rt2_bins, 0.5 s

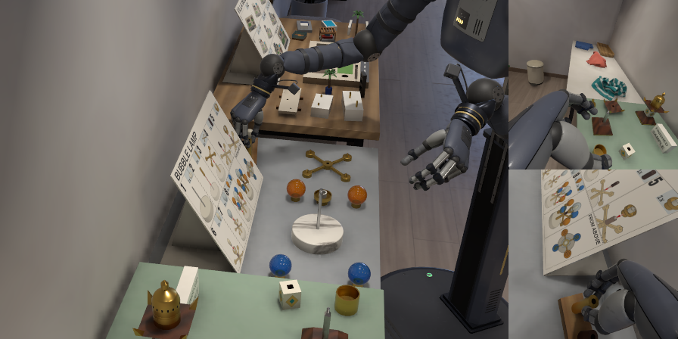R 572 -303 877, 0 0 -100, 91 41 0, 12, tips 15 33 124, 24 59 125, 7 60 125, -10 40 59, -21 40 53. L 476 342 1151, 75 -21 -63, -30 -95 -4, 64, tips 15 -7 125, 24 -86 125, 6 -86 125, -10 -40 66, -21 -39 60. Camera 1175 1264 1864, -31 -78 -54, -93 36 2

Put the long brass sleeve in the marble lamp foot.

0 123 176 179 131 99 143 255 129 132 127 127 127 127 128 128 127 128 129 127 128 129 127 128 128 128 128 128 128 85 128 128 128 128 128 128 128 128 128 128 128 128 128 128 128
